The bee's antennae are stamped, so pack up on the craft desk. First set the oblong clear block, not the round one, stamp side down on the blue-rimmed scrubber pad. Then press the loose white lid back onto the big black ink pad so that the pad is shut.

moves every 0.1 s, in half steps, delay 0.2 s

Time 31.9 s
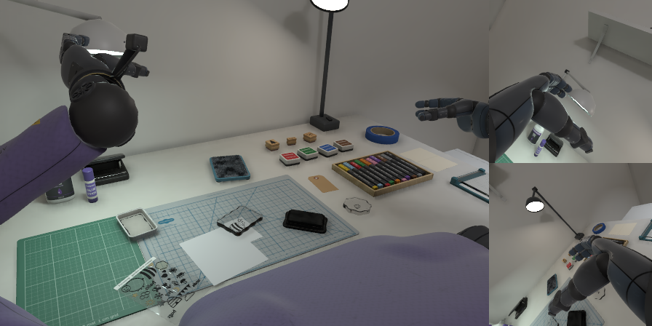C527 R586562425408522534537516591083t517489604i526592607m507592607e663607400 L449533399520515597593529477082t517511604i526408607m507408607e409579326

R500498497 L500498497
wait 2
R499498498502498499500
R496498498502496496500
R494500499501494494500
R494500499501494494500e498504507
R492502499501492494500
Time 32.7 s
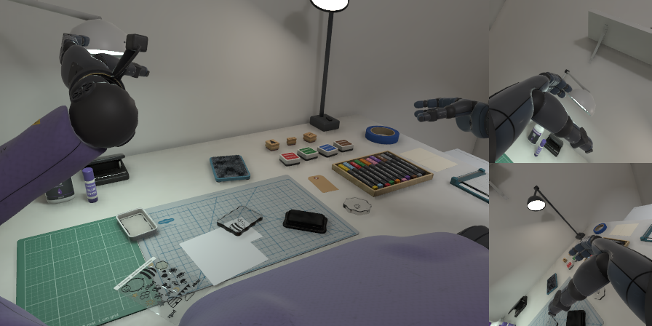C527 R585562425408524531535515592083t517489604i526592607m507592607e663607400 L449533399520515597593529477082t517511604i526408607m507408607e409579326

R490502497502490493500e493504510
R489502498504490492500e492506513
R487502500506488491500e492508513
R484504499504486489500e492506513
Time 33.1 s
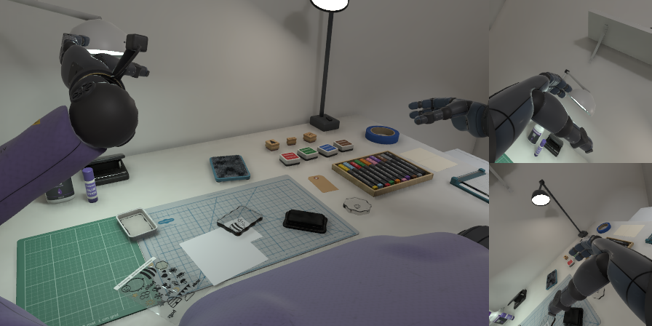C527 R584563425408528526530512595083t517489604i526592607m507592607e661608402 L449533399520515597593529477082t517511604i526408607m507408607e409579326

R483504498504484489500e492506513
R483504498506484488500e491506514
R480504497508482487500e489504516
R479504496508480487500e488502517
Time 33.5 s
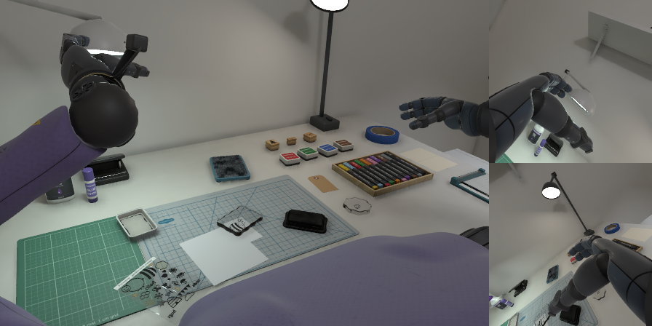C527 R580565425408535517520506598083t517489604i526592607m507592607e659609405 L449533399520515597593529477082t517511604i526408607m507408607e409579326

R476504495508478487500e487504520
R474504495509478486500e486500521
R472504493512478483500e486498521
R471504492514476485500e483496520
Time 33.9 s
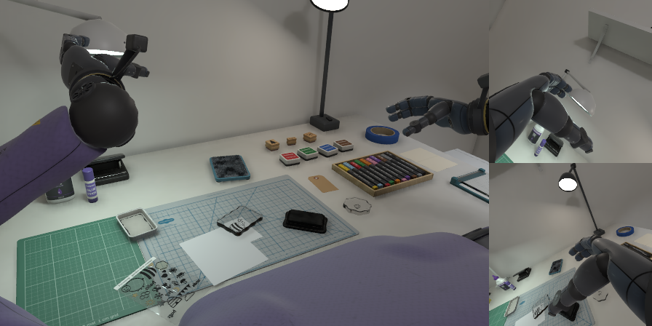C527 R575566424410544505505499600083t517489604i526592607m507592607e657609409 L449533399520515597593529477082t517511604i526408607m507408607e409579326

R470502490514474485500e484496522
R470504490514474482500e482492523
R469502488515474484500e481488522
R468502487515474484500e481486522
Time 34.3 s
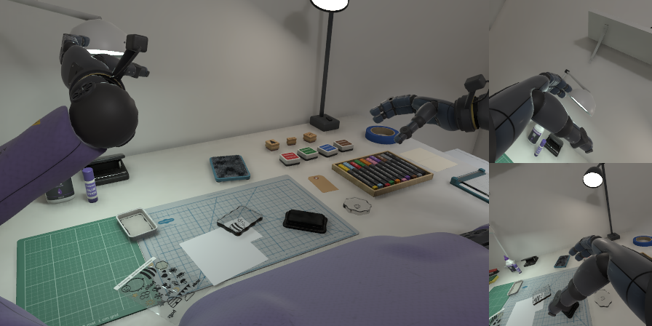C527 R569568422417555494486490598083t517489604i526592607m507592607e653607413 L449533399520515597593529477082t517511604i526408607m507408607e409579326

R468504487517474482500e478486524
R469504486518474481500e480484523
R469504486520476483500e483480518
R470504487518476484500e482478516
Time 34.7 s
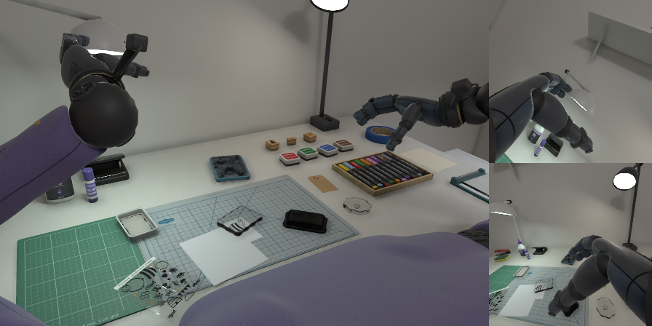C527 R562570419427567486465481592083t517489604i526592607m507592607e650604418 L449533399520515597593529477082t517511604i526408607m507408607e409579326

R472504486517476482500e483480518
R473504488520476483500e484478515
R475504486520478483500e482474513
R476504488518480484500e486474511
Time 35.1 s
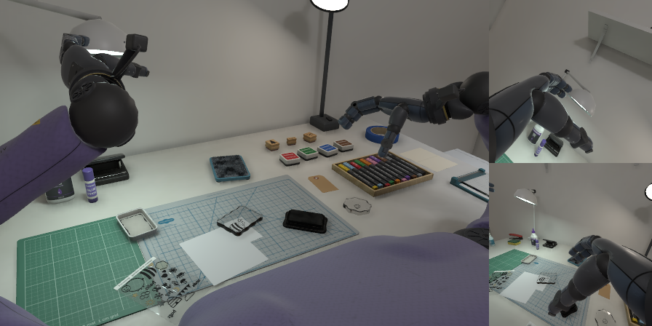C527 R557572417439578484447475581083t517489604i526592607m507592607e646598421 L449533399520515597593529477082t517511604i526408607m507408607e409579326

R479504488518480484500e488472507
R481506492518482484500e489474506
R483506490516482485500e491476504
R484504492515484486500e492476503
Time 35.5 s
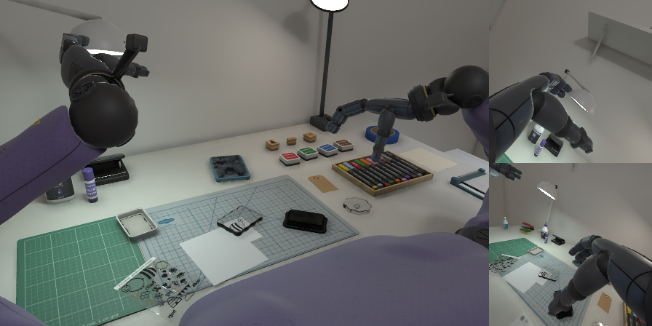C527 R552574415451586487432472568083t517489604i526592607m507592607e644592422 L449533399520515597593529477082t517511604i526408607m507408607e409579326

R486504495515486486500e491478504
R489504496513488488500e491476502
R489504496513488488500e492478503
R492502496512490489500e494480499 Le498504501
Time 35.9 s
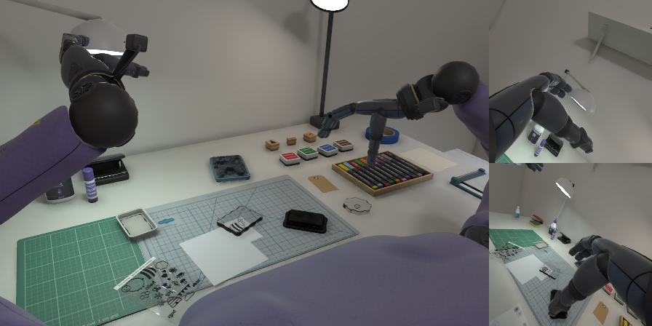C527 R549576414462592491423473557083t517489604i526592607m507592607e642587422 L449533399520515597593529477082t517511604i526408607m507408607e409579326

R493502498510490490500e498482497
R494502499508492491500
R496502498508494494500e496488498
R496502498506494495500
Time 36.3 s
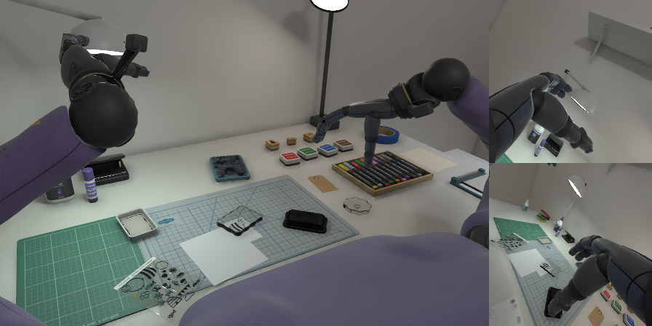C527 R548577414469595496417475549083t517489604i526592607m507592607e641583422 L449533399520515597593529477082t517511604i526408607m507408607e409579326

R499500498506496495500e499492498
R499500498505498496500
R500498497503498498500
hold
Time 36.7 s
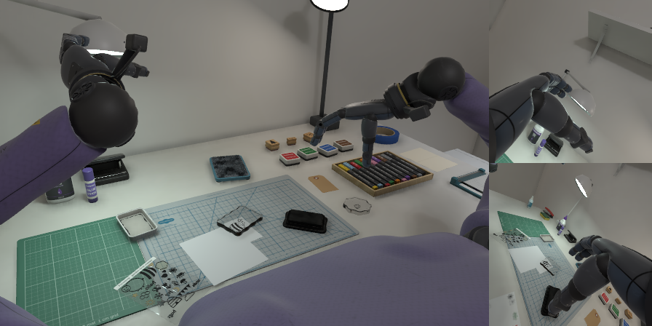C527 R547578415473596499414476546083t517489604i526592607m507592607e641580421 L449533399520515597593529477082t517511604i526408607m507408607e409579326

hold
hold
hold
R500494497
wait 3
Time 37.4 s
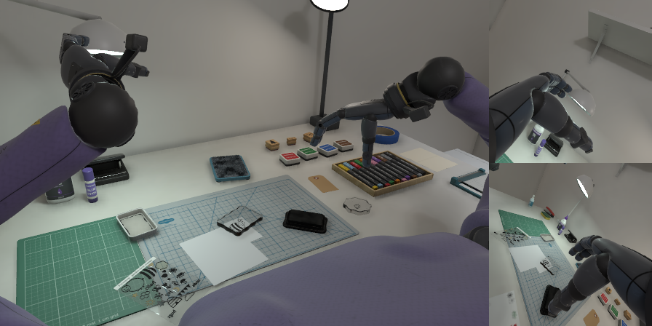C527 R547577415473596500414476545083t517489604i526592607m507592607e641580422 L449533399520515597593529477082t517511604i526408607m507408607e409579326

R493504500503502498500
R481514502505504494500
R463528508509506488500
R446538515515510484500e446474528
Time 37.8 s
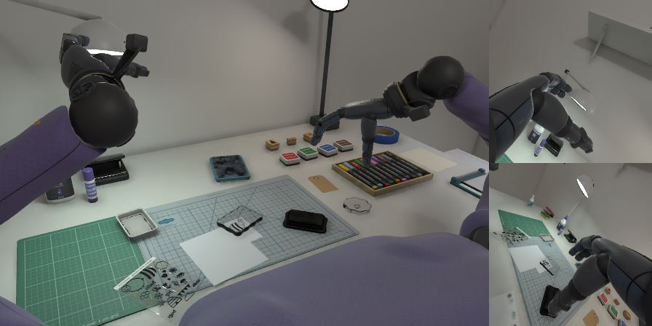C527 R546578415475597501414477546083t517489604i526592607m507592607e639579423 L449533399520515597593529477082t517511604i526408607m507408607e409579326

R433550520519512478500
R426558521520514477500
R421562524522514476500
R421562524524514475500
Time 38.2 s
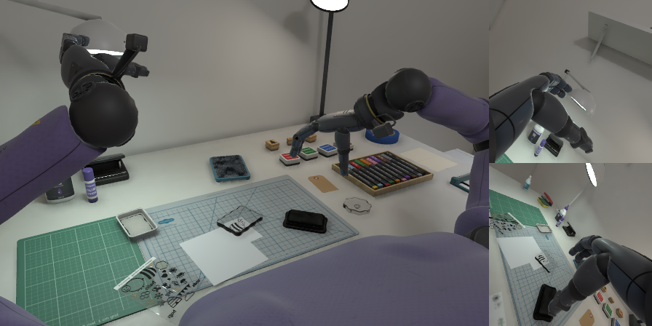C527 R535588419488598513415483549083t517489604i526592607m507592607e623573429 L449533399520515597593529477082t517511604i526408607m507408607e409579326

R421562521522514476500
R421562521523514478500
R422560523523514478500e378492501
R425560523522514476500e380494493
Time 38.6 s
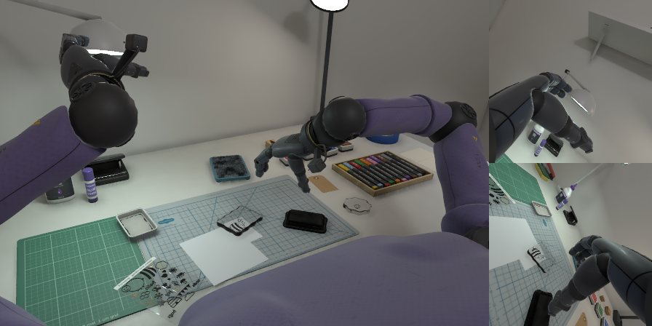C527 R518602424508595529418490556083t517489604i526592607m507592607e598569433 L449533399520515597593529477082t517511604i526408607m507408607e409579326

R431554521520512477500
R440546517517510482500
R460532513512508489500
R478520507508504494500
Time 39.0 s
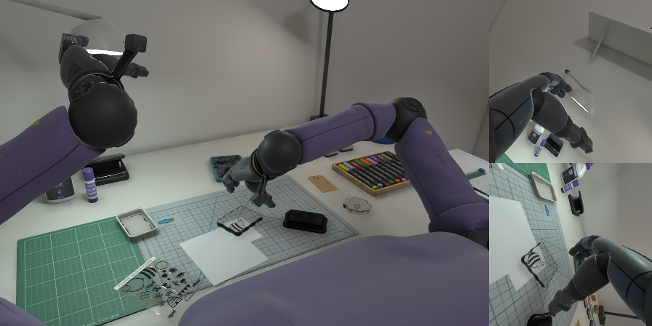C527 R503614430527587542422494562083t517489604i526592607m507592607e575568431 L449533399520515597593529477082t517511604i526408607m507408607e409579326

R491508502505502496500
hold
hold
hold
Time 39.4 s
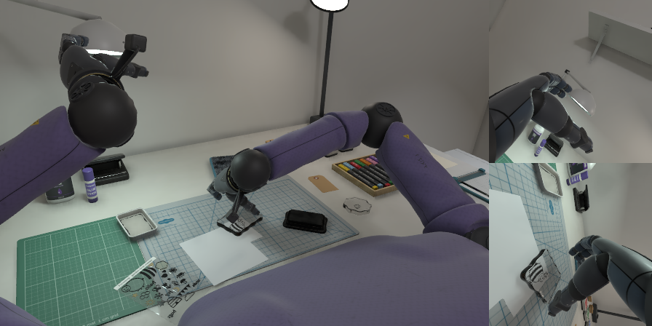C527 R498618431533583545424495565083t517489604i526592607m507592607e569570429 L449533399520515597593529477082t517511604i526408607m507408607e409579326

hold
hold
R503498500
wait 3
R506504501
R508512501498500501500
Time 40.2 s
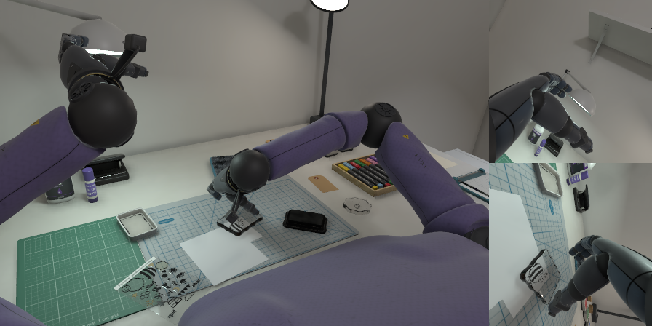C527 R498618432532583545424495564083t517489604i526592607m507592607e569570429 L449533399520515597593529477082t517511604i526408607m507408607e409579326

R511524502
R512534503
R510538503
R506534501500500503500
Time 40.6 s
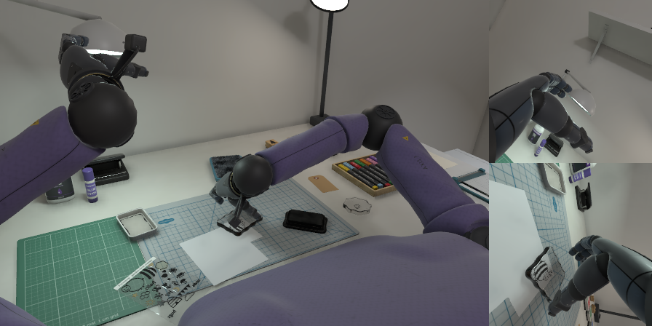C527 R500624432532584544424495564083t517489604i526592607m507592607e570573431 L449533399520515597593529477082t517511604i526408607m507408607e409579326

R503524500e501510504
R503514500e500508503
Re498504501
hold
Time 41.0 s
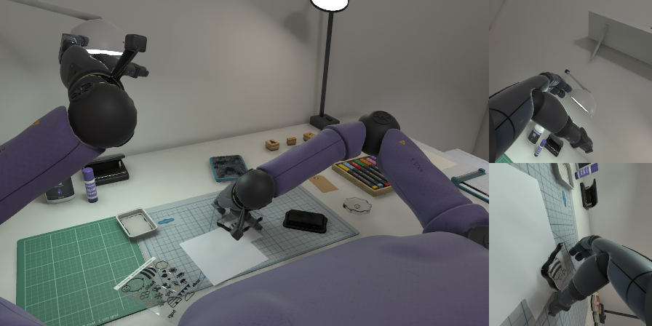C527 R500630433531584544424494564083t517489604i526592607m507592607e570575432 L449533399520515597593529477082t517511604i526408607m507408607e409578326

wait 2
Rt500505501i500494500m500494500
Rt500511501i500488500m500488500
R502498499t500511501i500488500m500488500
Rt500513500i500488500m500488500
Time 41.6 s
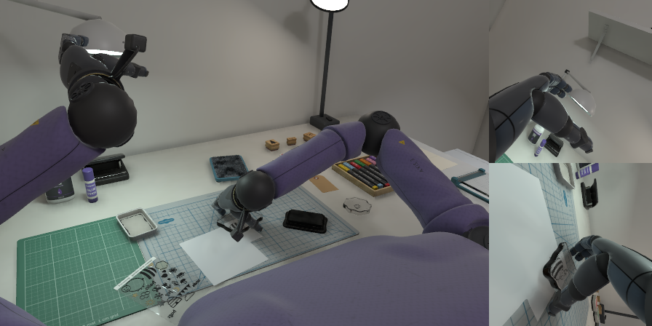C527 R500630433531584544424494564081t517492605i526589607m507589607e570575432 L449533399520515597593529477082t517511604i526408607m507408607e409579326

Rt500503501i500499500m500499500
Rt501515501i500491500m500497500
Rt502528499i500483499m500492500
Rt502534497i500477498m500489500
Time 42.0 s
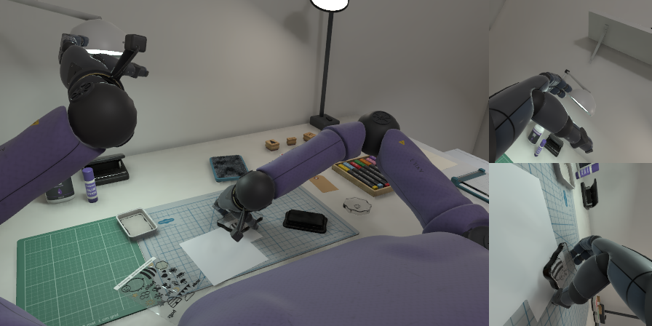C527 R500630433531584544424494564066t517499606i526580607m507580607e570575432 L449533399520515597593529477082t517511604i526408607m507408607e409579326

Ri500477497
R502496499t504534495i500476496m500487499
R502492499
R503482500500498500500
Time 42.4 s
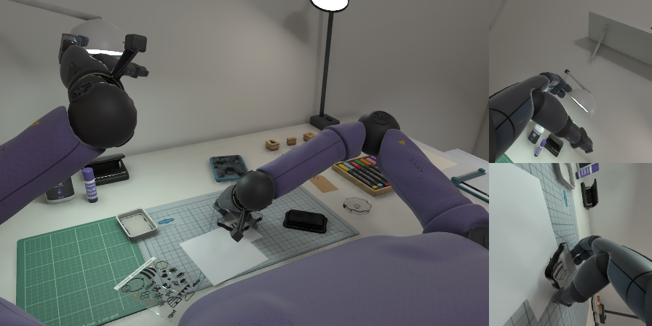C527 R500630433531584544424494564062t514502606i526580607m507580607e570575432 L449533399520515597593529477082t517511604i526408607m507408607e409579326

R501470504
R500462517500494500500
R499456536500486500500
R497456560500476500500t506533496
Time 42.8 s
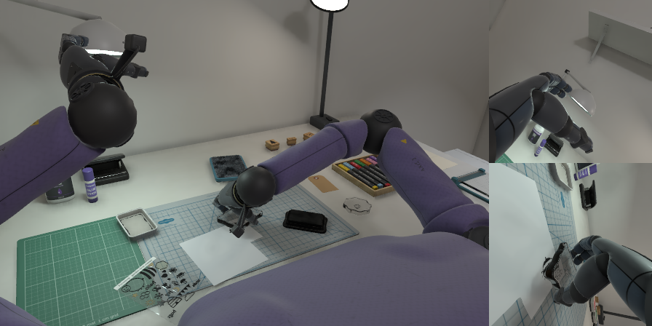C527 R500626433531584544423495563062t515503606i526580607m507580607e572573432 L449533399520515597593529477082t517511604i526408607m507408607e409579326

R493462578500470500500
R493468590500466500500e552510513
R493472595501464502500e548512511
R493476595501464502500
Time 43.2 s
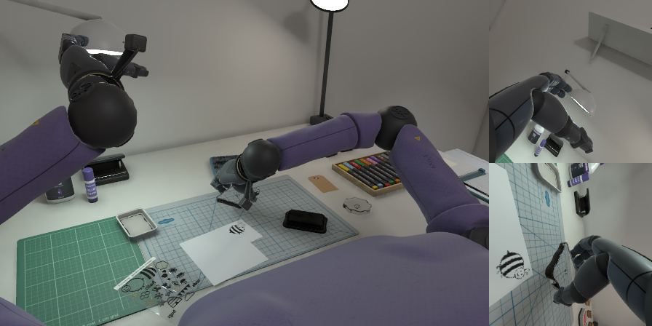C527 R498618447523584549413495548062t516502606i526580607m507579607e583573435 L449533399520515597593529477082t517511604i526408607m507408607e409579326

R493488598500462500500
R491498599500462500500
R492506596501462502500
R493512590503464500500
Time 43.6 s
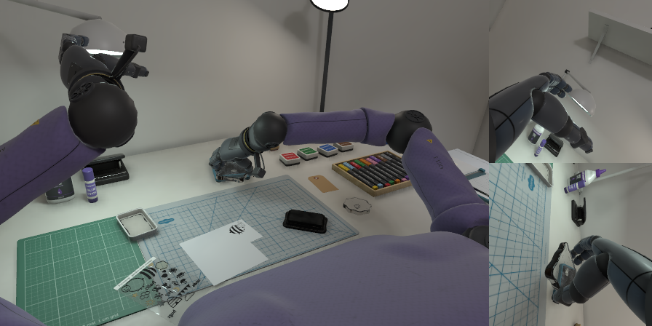C527 R496615469508584553403495523062t516502606i526580607m507579607e589579437 L449533399520515597593529477082t517511604i526408607m507408607e409579325

R493514588503464500500t506534495
R493518580503466500500e459538506
R494520572501470502500
R497520552503478500500
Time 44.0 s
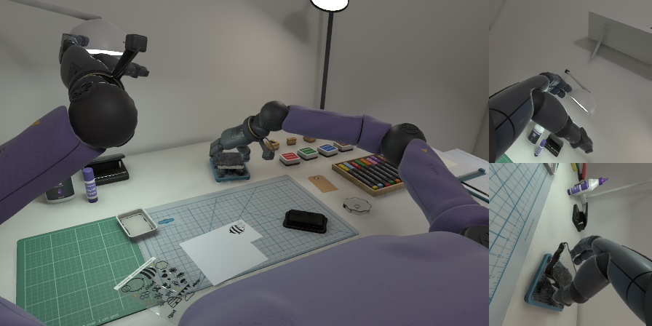C527 R493618489494584554400495497062t517502606i526580607m507579607e586587439 L449533399520515597593529477082t517511604i526408607m507408607e409579325

R500526530502486499500
R500522513
R501520502
R500512497501500502500
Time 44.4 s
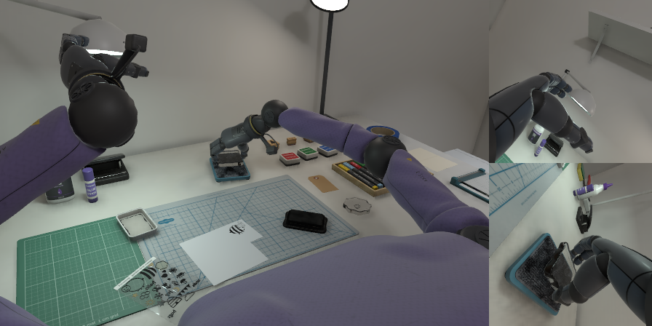C527 R492624499487584553401495484062t517502606i526580607m507580607e579593439 L449533399520515597593529477082t517511604i526408607m507408607e409578326

R503508498
R503504498
hold
hold
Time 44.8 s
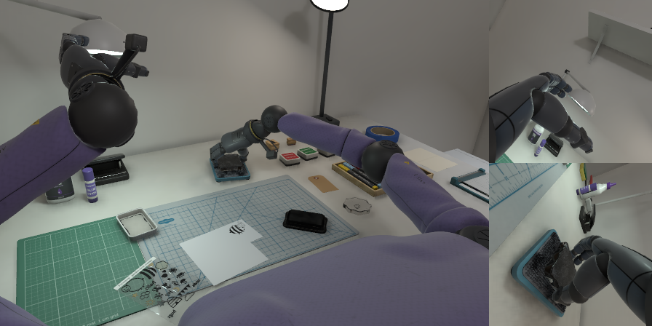C527 R492626499486583554402494484062t517502606i526580607m507579607e580595439 L449533399520515597593529477082t517511604i526408607m507408607e409579326

R502500499t503521499i500485499m500492500 L502502499500502503500
R502498499t501504500i500498500m500499500 L502510499499504508500
R503496498t500498500i500502500m500502500 L502520499496508515500
R503492498t500497500i500504500m500504500 L504530499494512522500
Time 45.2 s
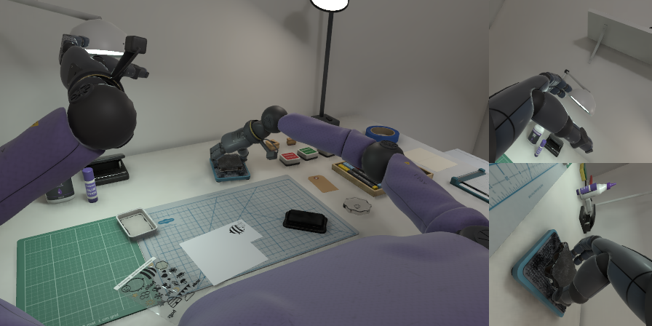C527 R492626499486583553402494484063t517501606i526580607m507580607e579595439 L449534399521516597592532475082t517511604i526408607m507408607e408580325

R503480498t500492500i500508500m500507500 L504538499493514528500
R501466494t500488498i500512500m500510500 L504544499491516532500
R504450489t500491498i500509500 L504546499492518533500
R508438484t500496499i500504500 L504546499492518533500
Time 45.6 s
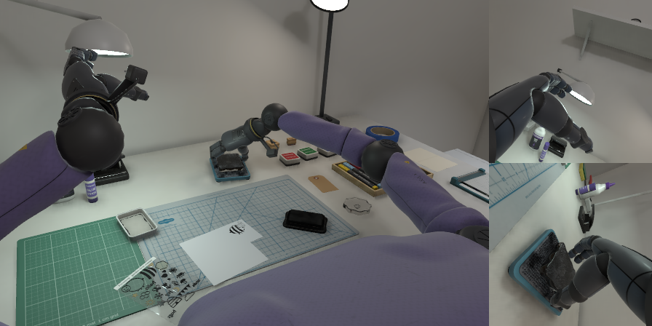C527 R492623499486583553401494484080t517492605i526588607m507588607e579593439 L450543399526526593581547464082t517511604i526408607m507408607e405586318

R516430471 L504544502492518533500e491526454
R522430459 L504544505492518533500
R527436452e540464497 L502542509492516533500
R527446452e538466497 L500542513490516533500
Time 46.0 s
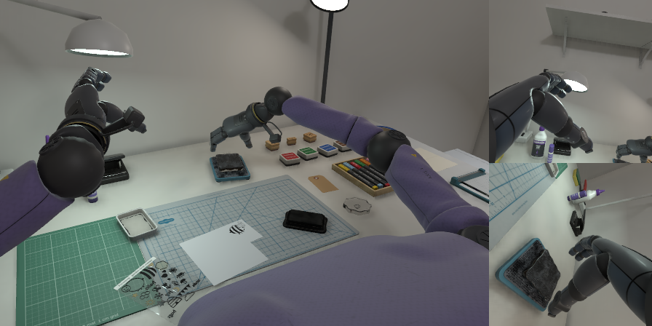C527 R495610494486583554401494484083t517488604i526592607m507592607e584586438 L450554400530538587562562452082t517511604i526408607m507408607e403592308

R521462462 L498540514490518533500
R514474475 L496540515491518532500
R506488488 L498540517492518533500
R504494495 L499542516492516533500
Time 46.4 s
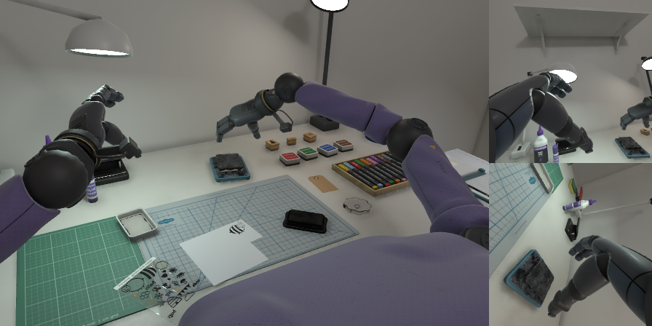C527 R499601486486583554402494484083t517488604i526592607m507592607e591580438 L450564403530551580539570440082t517511604i526408607m507408607e403595304

L499542516492516533500
L499540516492518533500
L499540516491518534500
L499540516491518534500
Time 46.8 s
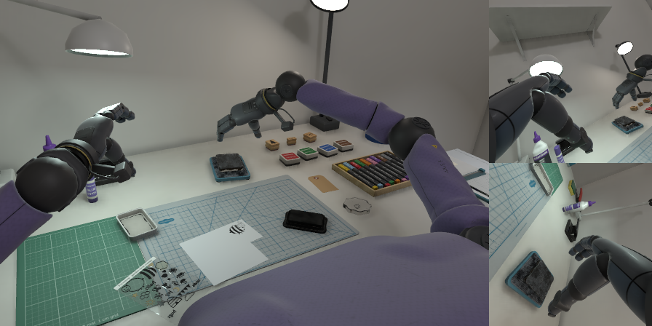C527 R499601486486583553401494484083t517488604i526592607m507592607e592580438 L449573406526563573513573433082t517511604i526408607m507408607e403596303

L499540516492518533500
L499540516492516533500e501494514
L499542516491516534500e500494517
L501540514491518534500
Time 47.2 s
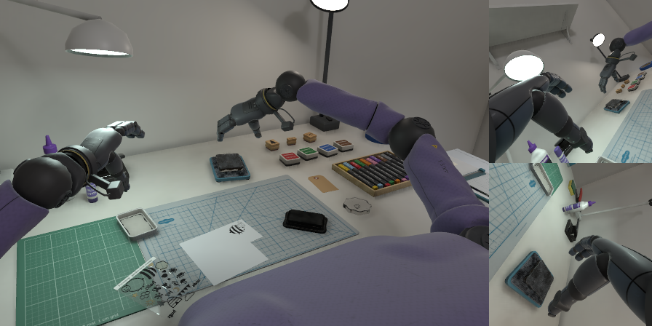C527 R499601486486583553401494484083t517488604i526592607m507592607e592580438 L448583410519573566486568428082t517511604i526408607m507408607e403596305

L500542517492518533500
L500540517492518533500
L499542516492516533500
L501542514492516533500
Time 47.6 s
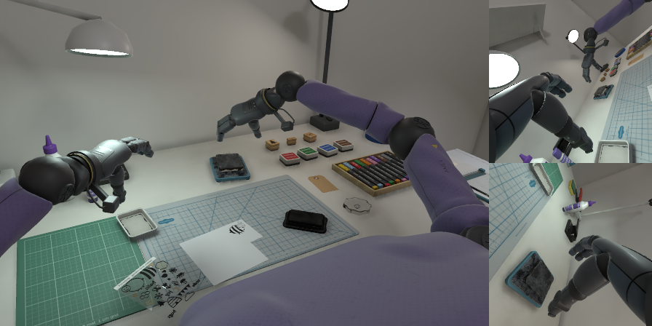C527 R499601486486583553401494484083t517488604i526592607m507592607e592580438 L447593413508580559461557428082t517511604i526408607m507408607e403596309

L501542514491518534500
L499542516491518534500
L501542514492518533500
L501540514492516533500
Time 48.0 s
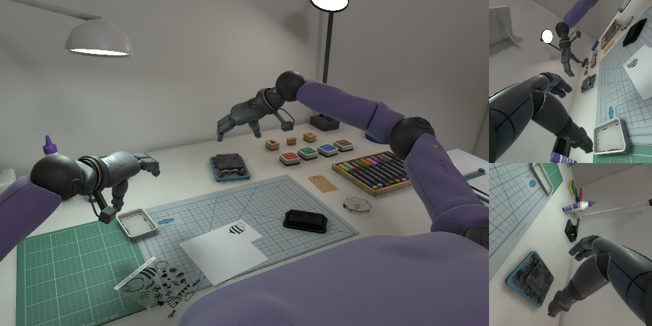C527 R499601486486583553402494484083t517488604i526592607m507592607e592580438 L447603417495584553440540431082t517511604i526408607m507408607e403596315

L501542514492516533500
L499540516492516533500
L500538513493516530500
L501530512494514525500e508496527
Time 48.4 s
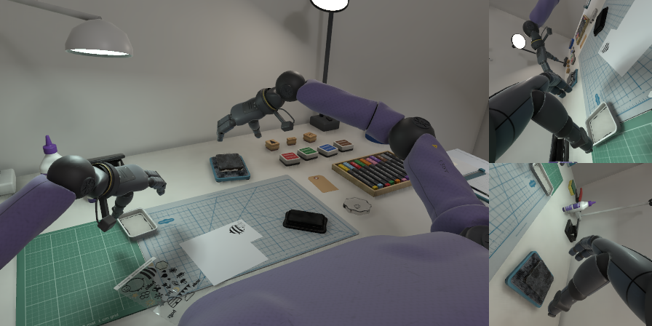C527 R499601486486583553401494484083t517488604i526592607m507592607e592580438 L446612420480584550424519438082t517511604i526408607m507408607e404597322

L500522507496510518500
L501510504498504511500
L501506502499502506500
hold
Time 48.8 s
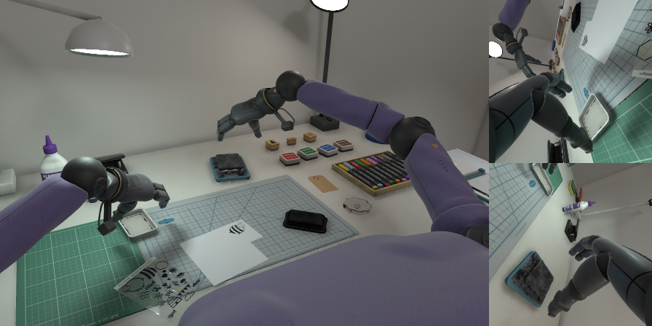C527 R499601486486583553402494484083t517488604i526592607m507592607e592580437 L445618422472583549418506443082t517511604i526408607m507408607e405596325

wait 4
L502494496
hold
hold
hold
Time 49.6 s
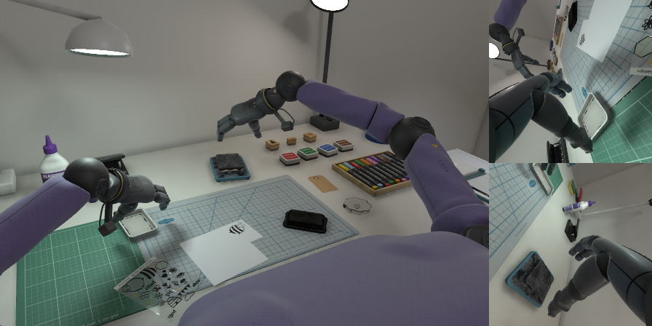C527 R499601486486583553401494484083t517488604i526592607m507592607e592580437 L445618422472583549418505444082t517511604i526408607m507408607e406596326

L502504499
L501512502
L501526504499498498500
L501534504
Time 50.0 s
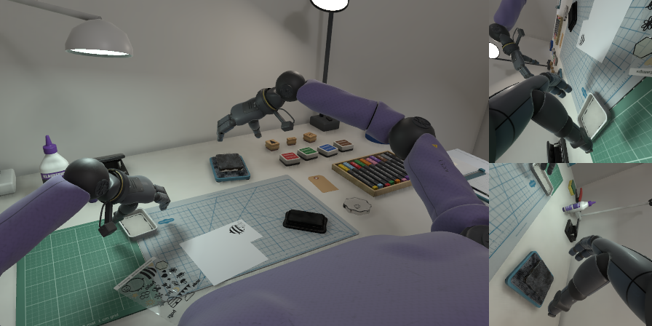C527 R499601486486583553402494484083t517488604i526592607m507592607e592580438 L445619422472583549418505443082t517511604i526408607m507408607e405597326

L500534503
L500530500
L500524500
L500516500
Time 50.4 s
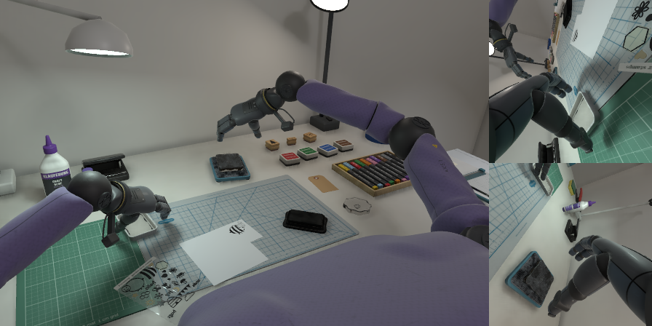C527 R499601486486583553402494484083t517488604i526592607m507592607e592580438 L445627423472583548418506443082t517511604i526408607m507408607e405600326

hold
hold
hold
Lt500489501i500512500m500512500
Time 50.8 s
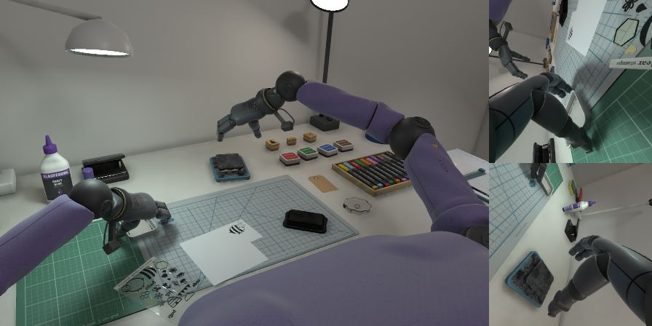C527 R499601486486583553402494484083t517488604i526592607m507592607e592580438 L445629423472583548418506443082t517511604i526408607m507408607e405601326

hold
Lt500486501i500511500m500511500
Li500506500m500506500
Lt500491501i500506500m500503500
Lt501480500i500514499m500507500
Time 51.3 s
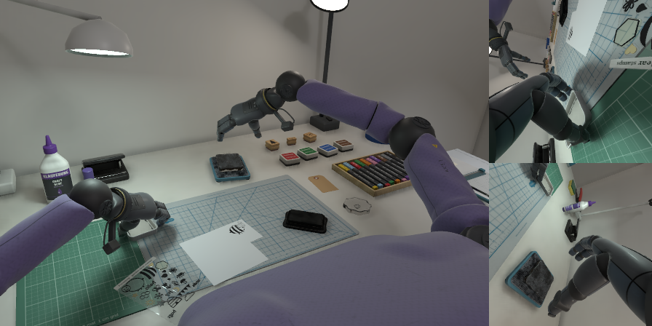C527 R499601486486583553402494484083t517488604i526592607m507592607e592580437 L445629423472583548418506443063t517499606i526420607m507420607e405601326

Lt502468496i500522497m500512499
Lt503467495i500524496
R502496496 Lt504467495i500524496m500513499
R501494492 L502496499
